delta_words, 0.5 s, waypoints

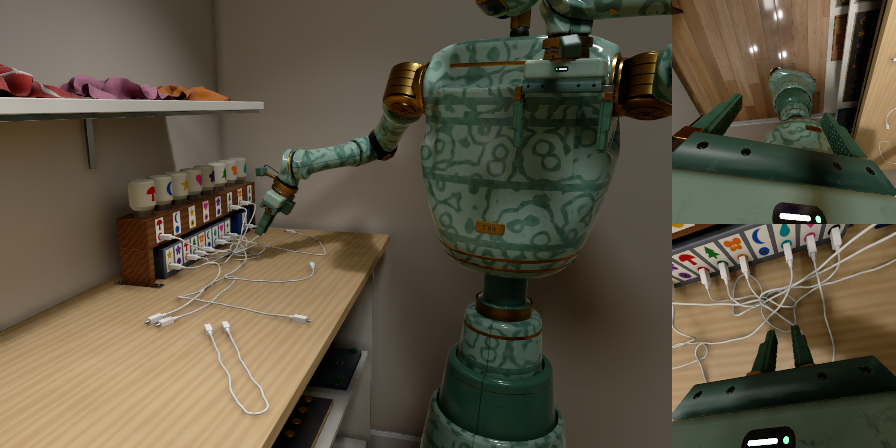R -202 331 1372, -48 87 12, 25 0 97, 21. L 347 54 815, 0 100 0, -83 0 56, 110. Base. Camera 412, 0 22 97, 100 0 0

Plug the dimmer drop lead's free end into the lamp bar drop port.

R right 0 L right 0 B532512498
